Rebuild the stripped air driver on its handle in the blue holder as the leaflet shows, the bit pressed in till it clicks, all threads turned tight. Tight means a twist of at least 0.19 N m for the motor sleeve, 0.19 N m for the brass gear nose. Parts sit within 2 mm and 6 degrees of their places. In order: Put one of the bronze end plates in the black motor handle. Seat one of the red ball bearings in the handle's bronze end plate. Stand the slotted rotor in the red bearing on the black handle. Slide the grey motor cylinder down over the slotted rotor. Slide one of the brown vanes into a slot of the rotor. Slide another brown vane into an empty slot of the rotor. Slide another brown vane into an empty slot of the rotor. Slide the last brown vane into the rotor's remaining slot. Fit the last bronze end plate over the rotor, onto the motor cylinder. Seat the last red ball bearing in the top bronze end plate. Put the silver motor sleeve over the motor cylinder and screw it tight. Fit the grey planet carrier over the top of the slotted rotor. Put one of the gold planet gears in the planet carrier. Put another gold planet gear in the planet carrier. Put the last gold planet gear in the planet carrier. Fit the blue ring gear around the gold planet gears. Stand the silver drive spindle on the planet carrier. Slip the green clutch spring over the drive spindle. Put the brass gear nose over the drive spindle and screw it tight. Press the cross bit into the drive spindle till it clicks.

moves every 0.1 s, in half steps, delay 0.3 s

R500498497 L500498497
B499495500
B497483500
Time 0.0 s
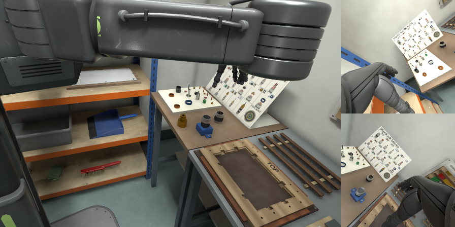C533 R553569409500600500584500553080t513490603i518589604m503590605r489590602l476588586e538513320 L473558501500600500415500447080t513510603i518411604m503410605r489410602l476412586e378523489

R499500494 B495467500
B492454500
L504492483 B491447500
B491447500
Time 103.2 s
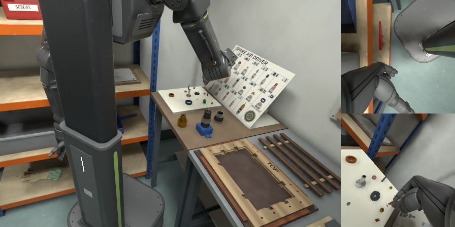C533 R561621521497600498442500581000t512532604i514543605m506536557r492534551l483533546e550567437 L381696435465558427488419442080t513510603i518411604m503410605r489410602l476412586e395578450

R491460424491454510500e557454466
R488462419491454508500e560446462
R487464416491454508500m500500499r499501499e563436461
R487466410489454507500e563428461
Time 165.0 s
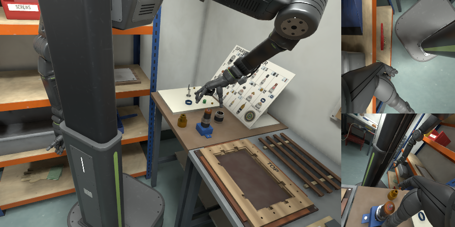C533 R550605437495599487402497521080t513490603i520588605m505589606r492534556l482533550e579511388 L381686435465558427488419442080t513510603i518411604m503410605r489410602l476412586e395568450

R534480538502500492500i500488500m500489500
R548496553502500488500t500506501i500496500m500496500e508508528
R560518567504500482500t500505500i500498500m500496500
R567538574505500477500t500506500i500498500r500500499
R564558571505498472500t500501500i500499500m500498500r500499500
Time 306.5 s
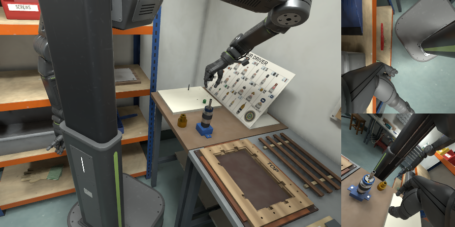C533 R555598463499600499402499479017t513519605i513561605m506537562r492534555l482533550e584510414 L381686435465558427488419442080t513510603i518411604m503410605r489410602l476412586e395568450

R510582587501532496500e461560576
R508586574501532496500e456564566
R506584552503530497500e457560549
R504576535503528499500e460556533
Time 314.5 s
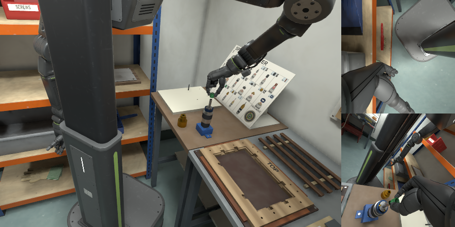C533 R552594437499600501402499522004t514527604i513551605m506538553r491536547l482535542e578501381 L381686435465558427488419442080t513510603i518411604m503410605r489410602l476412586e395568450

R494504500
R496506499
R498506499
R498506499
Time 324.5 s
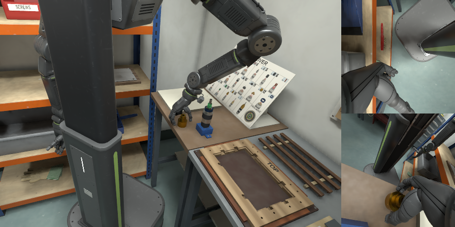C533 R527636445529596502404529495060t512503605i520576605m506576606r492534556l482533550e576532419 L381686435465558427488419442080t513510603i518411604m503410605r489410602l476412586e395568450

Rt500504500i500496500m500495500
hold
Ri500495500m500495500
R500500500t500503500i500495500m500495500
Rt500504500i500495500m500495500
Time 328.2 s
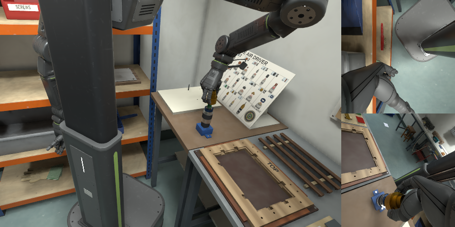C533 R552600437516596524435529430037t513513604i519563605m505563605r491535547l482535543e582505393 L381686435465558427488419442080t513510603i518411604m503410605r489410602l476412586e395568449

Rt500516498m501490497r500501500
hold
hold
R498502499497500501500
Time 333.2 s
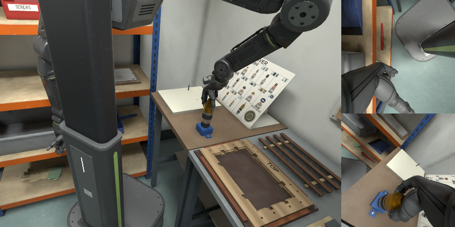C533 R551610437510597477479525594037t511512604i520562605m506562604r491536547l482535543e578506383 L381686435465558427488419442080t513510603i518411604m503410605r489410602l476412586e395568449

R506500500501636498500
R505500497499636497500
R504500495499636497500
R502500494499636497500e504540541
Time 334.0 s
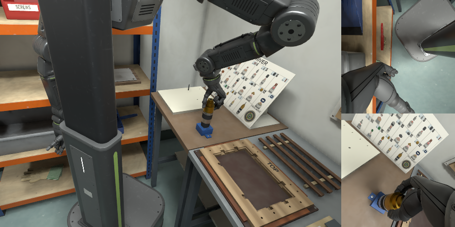C533 R552610437478597489592524529037t512513605i520562605m506562604r491536547l482535543e579516389 L381686435465558427488419442080t513510603i518411604m503410605r489410602l476412586e395568449

R501498498497552497500
hold
R498500499
hold
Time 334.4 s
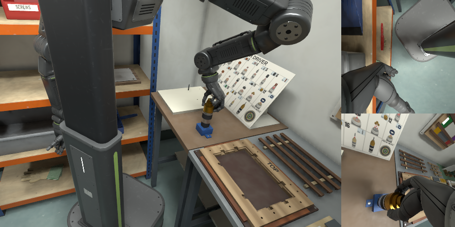C533 R552610437475597503592524470037t513513605i520562605m506563604r491536547l482535543e581517399 L381686435465558427488419442080t513510603i518411604m503410605r489410602l476412586e395568450

hold
hold
Rt501514498i500493499m499491498
Rt501506499i500497499m500496499
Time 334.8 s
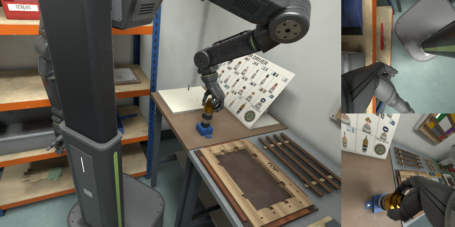C533 R552610437477597505589523460037t513513605i520562605m506562604r491536547l482535543e581517401 L381686435465558427488419442080t513510603i518411604m503410605r489410602l476412586e395568450

Rt500499500i500501500m500501500
hold
Rt500499500i500502500m500502500
Rt500498500i500502500m500502500
Rt500496500i500505500m500504500
Ri500506500m500505500r500500501l500499501
Rt500498500r500498505l500498505
Rr500499504l500499504
R498500499500496500500r500498504
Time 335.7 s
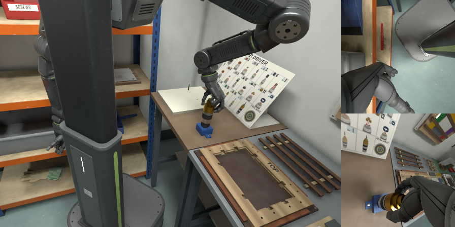C533 R552610437477597504589523460046t513509605i520567605m505567605r491536547l482535543e581517401 L381686435465558427488419442080t513510603i518411604m503410605r489410602l476412586e395568450

R497500501503462505500r500498503l501499502
R499500504505416510500t500501500r500499503l501499502
R499498504505378510500l501499502e500466460
R497498503505360510500
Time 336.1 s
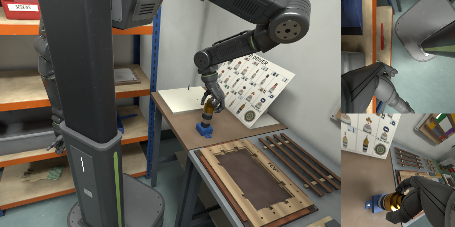C533 R552610437477597504589523461050t513507605i520571605m505570605r491534551l481533547e581517401 L381686435465558427488419442080t513510603i518411604m503410605r489410602l476412586e395568450

R495496503504356508500r500501501l500500501
R494498505505354506500
R494498505503354503500e487472443
R495498503503352503500
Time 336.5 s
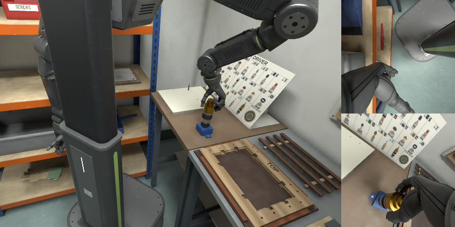C533 R552610437473596489592529526050t513508605i520571605m505570605r491533554l482532549e581513396 L381686435465558427488419442080t513510603i518411604m503410605r489410602l476412586e395568450

R494498500501352503500
R496498501501354503500
R495498503501356503500
R495498503503358503500
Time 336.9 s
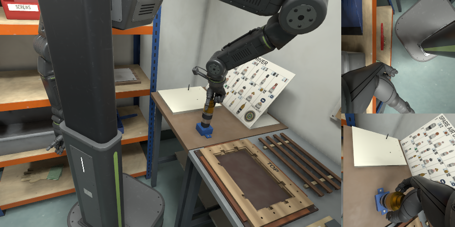C533 R551610437488595471540531586050t513508605i520571605m505570605r492534555l482532550e580508388 L381686435465558427488419442080t513510603i518411604m503410605r489410602l476412586e395568450

R495498503503358503500
R496498501501356503500
R494498498501354503500e508510528
R495498496499354502500
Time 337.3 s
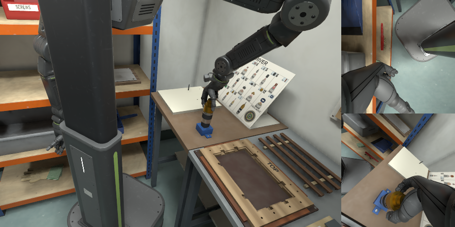C533 R551610437512595471461531587050t513508605i520571605m505570605r492534555l482532550e579506386 L381686435465558427488419442080t513510603i518411604m503410605r489410602l476412586e395568450

R493498496499354502500
R495498496499354502500
R497498497499352502500
R499498496497354501500
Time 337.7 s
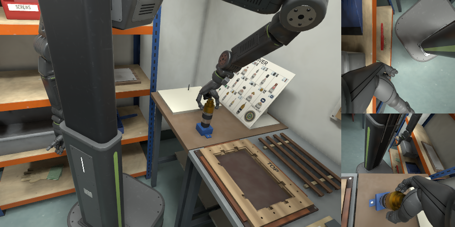C533 R551610437528595488413530538050t513508605i520571605m505570605r492534555l482532550e581507390 L381686435465558427488419442080t513510603i518411604m503410605r489410602l476412586e395568450

R501498496497386501500
R501498498498434499500
hold
hold
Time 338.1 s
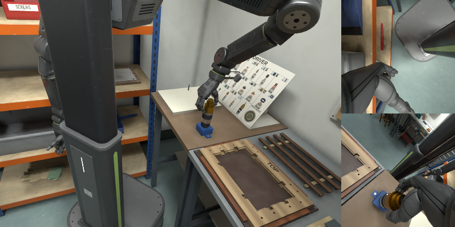C533 R551610437527595513414530459050t513508605i520571605m505570605r492534555l482532550e582509397 L381686435465558427488419442080t513510603i518411604m503410605r489410602l476412586e395568450

hold
hold
hold
Rt500504500i500496500m500496500
Rt500505500i500495500m500495500
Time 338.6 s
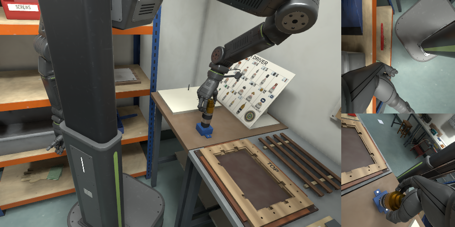C533 R551609437522596520429530436050t513508605i520571605m505570605r492534555l482532550e583510400 L381686435465558427488419442080t513510603i518411604m503410605r489410602l476412586e395568450

Rt500505500i500495500
Rt500504500i500495500m500496500
Rt500499500i500495500m500501500
Rt500503500i500499500m500499500
Rt500509499i499497500m500497500r500500498l500501499
Rt501514498i499495499m500494499l501500498
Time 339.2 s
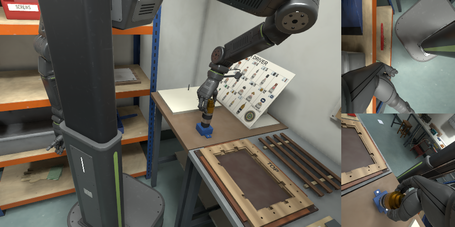C533 R551609437522596520429530436042t513511605i520565605m505566605r492534555l482532550e583510400 L381686435465558427488419442080t513510603i518411604m503410605r489410602l476412586e395568450

Rt501512498r500500498l501501498
Rt500510499i500493499m500494499r500500498l501501498
Rr500500498l501500498
Rr500500498l500500498
R497500501500514500500i499494499r500500498l500500498
R497500503500556500500
R497500503500600500500t500511498r500500498l500500498
R496500505500632500500
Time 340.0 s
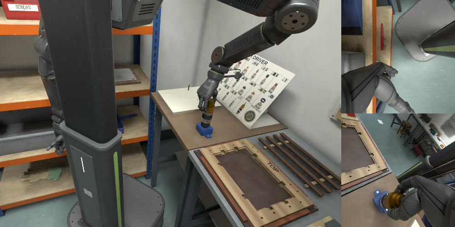C533 R551610437522596519429529436038t513514605i520565605m505565605r492534552l483533546e583510400 L381686435465558427488419442080t513510603i518411604m503410605r489410602l476412586e395568450

R498500506500644500500t502512498r500501498l500501499
R500498506500646500500t502513498m500494499l500501499
R500498506501646498500
R503500505501646498500r500501499l500501499
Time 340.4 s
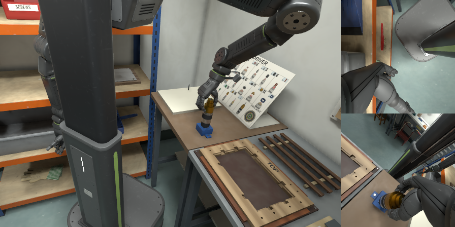C533 R551610437528596507408529474038t512514605i520564605m506565605r492534549l482533544e582509396 L381686435465558427488419442080t513510603i518411604m503410605r489410602l476412586e395568450

R503500505503646499500
R503500503503644499500
R504498501503642499500
R504500501501642498500
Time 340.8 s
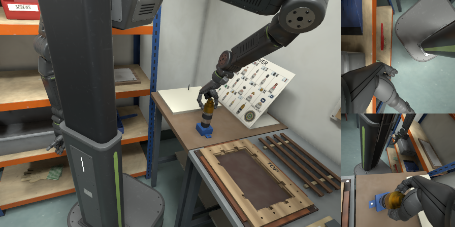C533 R551610437525595482421531553038t512514605i520564605m506565605r492535548l482535543e580507388 L381686435465558427488419442080t513510603i518411604m503410605r489410602l476412586e395568450

R504500501501644498500
R504500499501646498500t504512498i499494499r500501499
R504500499501646498500
R503500497501646496500e505526523
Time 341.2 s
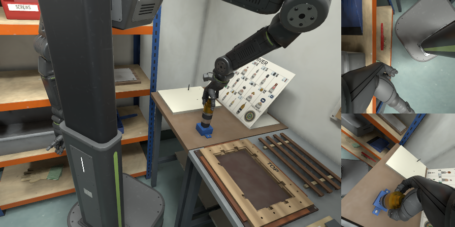C533 R551610437504595469486531594038t511514604i520565605m506565605r492535547l482535543e579506384 L381686435465558427488419442080t513510603i518411604m503410605r489410602l476412586e395568450

R501500496501646498500
R501498496499646497500
R499500496499646497500
R497500495497646497500
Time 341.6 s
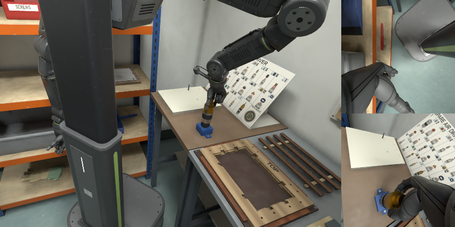C533 R552610437480595477562531572038t512514604i520565605m506565605r492536547l482535542e578509385 L381686435465558427488419442080t513510603i518411604m503410605r489410602l476412586e395568450

R497500495497636497500
R497500497498594499500
R496500499498550499500
hold
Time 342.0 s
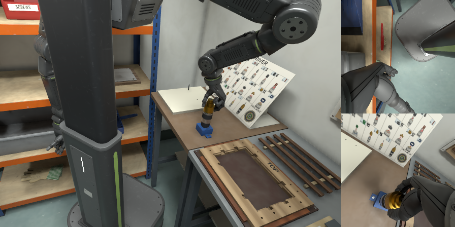C533 R552610437470595500595530501038t513514604i520565605m506565605r492536547l482535542e579515390 L381686435465558427488419442080t513510603i518411604m503410605r489410602l476412586e395568450

hold
hold
hold
hold
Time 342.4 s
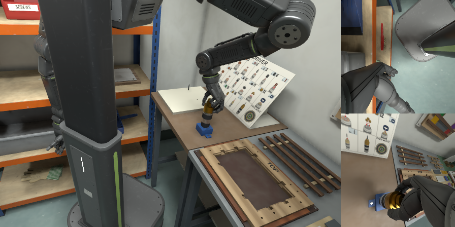C533 R551610437473596512587529461038t513514604i520565605m506565605r492536547l482535542e579518392 L381686435465558427488419442080t513510603i518411604m503410605r489410602l476412586e395568450

Rt502510499i499494500m499494499
Rt501504500i500498500m500498500
Rt500499500i500501500m501500500
Rt500499500m501501500
Rt500498500i500502500m500502500
Rt500498500i500502500m500502500
Rt500496500i500504500m500504500
Rm500504500
R500498500t500497500i500501500m500502500r500499501l500500501
Rl501498502
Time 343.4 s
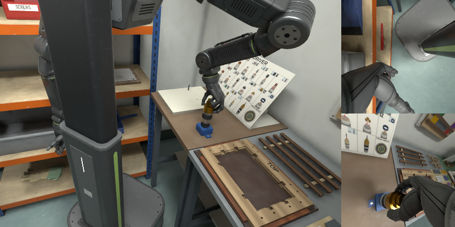C533 R551610437473596511587529461043t513512605i520567605m506567605r492536547l482535542e579518393 L381686435465558427488419442080t513510603i518411604m503410605r489410602l476412586e395568450

R500498500500496500500i499500500r500499504l500499503
R499500502500460500500r500499503l500499505
R499500504500414500500i500501500r500499506l500499504e503480490
R498500506500378500500l500500503
R498498506500360500500r500499504
R496498505500356500500l500500501
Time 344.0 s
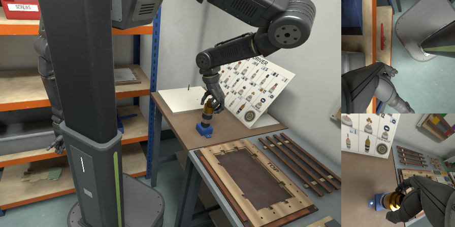C533 R552610437472596510589529466050t513508605i520570605m506571605r492535550l482534546e579518392 L381686435465558427488419442080t513510603i518411604m503410605r489410602l476412586e395568450

R496498505501354503500l501499501
R494498505501352503500l501499501
R495498503501352503500
R493498502502354501500
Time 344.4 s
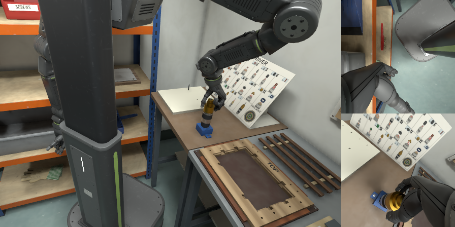C533 R551610437472595491592530526050t513508605i520571605m506571605r492534555l482534549e579513389 L381686435465558427488419442080t513510603i518411604m503410605r489410602l476412586e395568450

R493500502502354501500
R494500500502356501500
R496498501501358503500
R496498501501358503500
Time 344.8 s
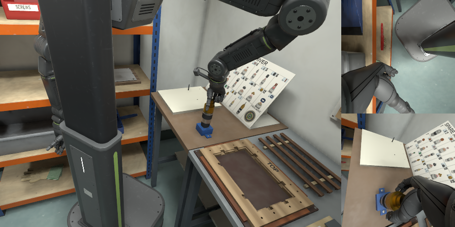C533 R551610437491595471530531590050t513508605i520571605m506571605r492533555l482533550e578508385 L381686435465558427488419442080t513510603i518411604m503410605r489410602l476412586e395568450

R494498500501356503500
R494498500501354503500e514506536
R492498498499354502500
R495498496499354504500
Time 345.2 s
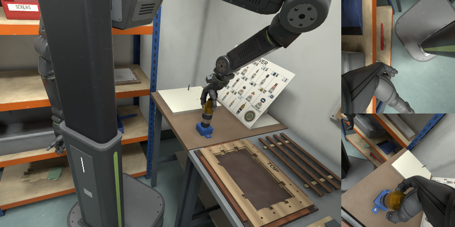C533 R551610437515595473452531582050t513508605i520571605m506571605r492533555l482533550e579506385 L381686435465558427488419442080t513510603i518411604m503410605r489410602l476412586e395568450

R497498497499354504500
R497498495497352503500
R499498496497354501500e511514552
R499498496498388499500
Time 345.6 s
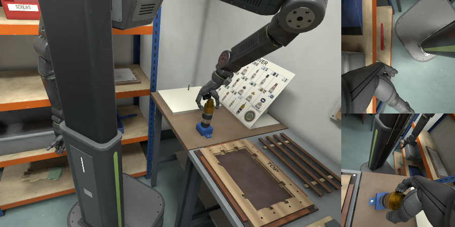C533 R551610437530595494407530519050t513508605i520571605m506571605r492533555l482533550e581508391 L381686435465558427488419442080t513510603i518411604m503410605r489410602l476412586e395568450

R501498498498434499500
hold
hold
R498500499
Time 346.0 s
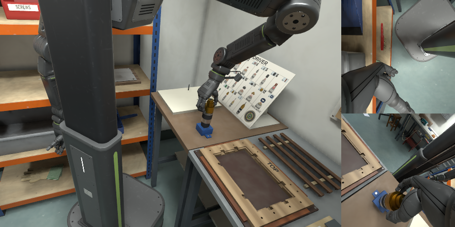C533 R551610437524596518422529444050t513508605i520571605m506571605r492533555l482533550e583510399 L381686435465558427488419442080t513510603i518411604m503410605r489410602l476412586e395568450

hold
hold
Rt500501500i500498500m500499500
Rt500505500i500495500m500495500
Ri500495500
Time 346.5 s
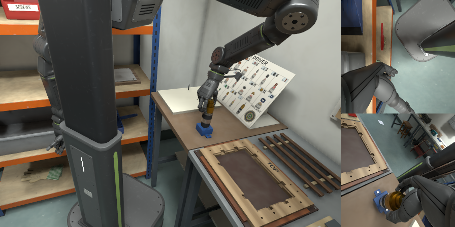C533 R551610437522596519429529436050t513508605i520571605m506571605r492533555l482533550e583510400 L381686435465558427488419442080t513510603i518411604m503410605r489410602l476412586e395568450

Rt500504500i500495500m500495500
Rt500504500i500495500m500495500
Rt500500499i500498500m499500500
Rt500504499m499498499
Rt500509499i499497500m500496499r500501498l500501498
Rt501512498i499495499m500494498r500500497l500500498
Rt501511499i499494499
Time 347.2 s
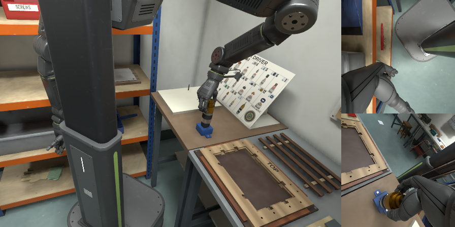C533 R551610437522596519429529436040t513512605i520565605m506565606r492533555l482533550e583510400 L381686435465558427488419442080t513510603i518411604m503410605r489410602l476412586e395568450

Rt501512499i499493499m500493499r500500498l500500498
Rr500500498
R497498501t500511498r500500498l501501498
R497498503500534500500r500500498l501501498
R496500505500580500500
R496500505500620500500r499500498l500500498
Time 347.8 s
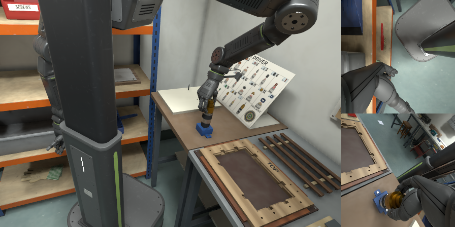C533 R551610437522596519429529436038t513514605i520564605m505565605r492534552l482533547e583510400 L381686435465558427488419442080t513510603i518411604m503410605r489410602l476412586e395568450

R496498505501640498500
R498498506501646498500
R500498506501646498500t501512498r500501499l500501499
R503498505503644499500
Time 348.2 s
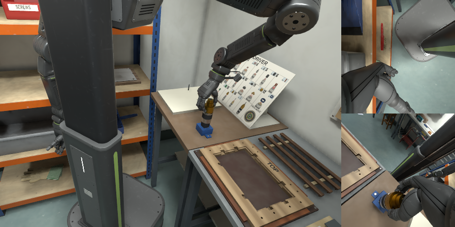C533 R551610437527596510411529464038t512514604i520564605m505565605r492534550l483534545e582510397 L381686435465558427488419442080t513510603i518411604m503410605r489410602l476412586e395568450

R503498505503642499500
R503498505502640501500
R503500503502640501500t502512498r500501499
R504500501500640500500
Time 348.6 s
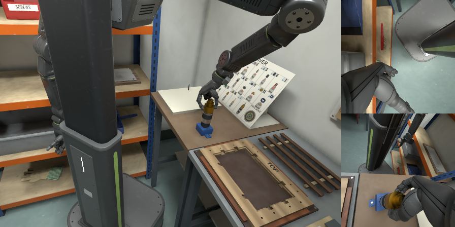C533 R551610437528595488411530534038t512514604i520564605m505565605r492534548l482534543e580508389 L381686435465558427488419442080t513510603i518411604m503410605r489410602l476412586e395568450

R504498501501644498500
R504498499501646498500
R504498499501648496500
R505500497501646496500
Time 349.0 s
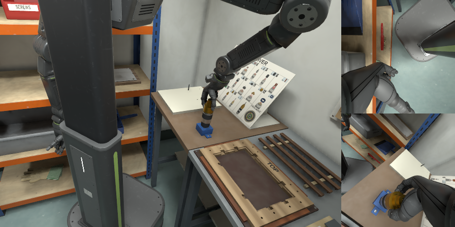C533 R551610437507595471474530592038t512514604i520564605m505565605r492535547l482535543e579507384 L381686435465558427488419442080t513510603i518411604m503410605r489410602l476412586e395568450

R503500497499646497500
R502500494499646497500
R500498494499648497500e504536533
R500498494499648497500
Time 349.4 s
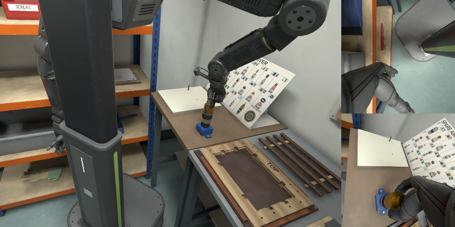C533 R551610437483595475552530580038t512514604i520564605m505565605r492535547l482535543e578509385 L381686435465558427488419442080t513510603i518411604m503410605r489410602l476412586e395568450

R497500495498646499500
R497500495496620499500
R495498496496574499500
Rt503512499i499493499m500493498r500501500
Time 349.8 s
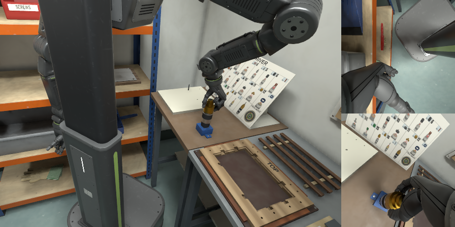C533 R552610437470595497595530512038t512514604i520564605m505565605r492535547l482535543e579515389 L381686435465558427488420442080t513510603i518411604m503410605r489410602l476412586e395568450

hold
R498498499500502500500
hold
hold
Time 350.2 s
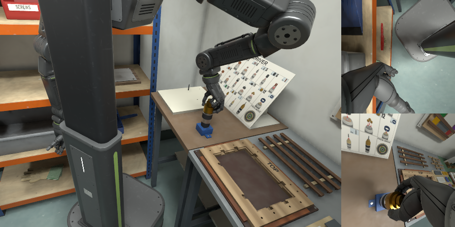C533 R552610437473596511588529462038t512514604i520564605m505565605r492535547l482535543e579519392 L381686435465558427488419442080t513510603i518411604m503410605r489410602l476412586e395568450

hold
Rt501509499i499495499m500495499
Rt500503500i500498500m500498500
Rt500499500i500501500m500501500
Rt500499500i500501500m500501500
R497500501t500498500i500502500m500502500
Rt500498500i500502500m500502500
Rt500495500i500505500m500505500r500499501l500500501
Rt500496500m500504500r500499504l500498502
